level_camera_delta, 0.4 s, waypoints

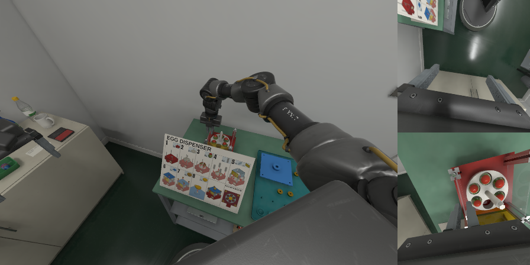R 66 624 595, 0 100 0, 94 0 -34, 14. L -402 315 166, 0 100 0, -39 0 -92, 110. Base. Camera 776, 0 73 69, 100 0 0

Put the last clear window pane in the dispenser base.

R567454480499520500506 L500500499 B500500500
